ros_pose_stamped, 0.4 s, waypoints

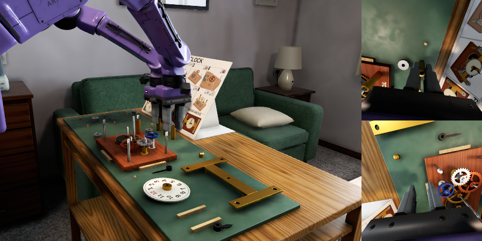R 561 -77 890, 0 0 -100, -100 0 0, 28. L 620 122 848, 0 0 -100, 100 1 0, 15. Base. Camera 109 -820 1179, 52 80 -30, 84 -54 3
right_pose: {position: {x: 0.5615, y: -0.0768, z: 0.8899}, orientation: {x: 0.708, y: -0.706, z: 0.001, w: 0.001}}
right_gripper: {position: 0.0283}
left_pose: {position: {x: 0.6205, y: 0.1221, z: 0.8485}, orientation: {x: 0.704, y: 0.710, z: -0.001, w: 0.000}}
left_gripper: {position: 0.0151}
base: {forward: 0.0000, left: 0.0000, turn_left: 0.000}

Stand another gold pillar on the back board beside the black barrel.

right_pose: {position: {x: 0.5613, y: -0.0768, z: 0.8901}, orientation: {x: 0.708, y: -0.706, z: 0.001, w: 0.001}}
left_pose: {position: {x: 0.6147, y: 0.1203, z: 0.8752}, orientation: {x: 0.707, y: 0.707, z: -0.001, w: 0.000}}
left_gripper: {position: 0.0001}
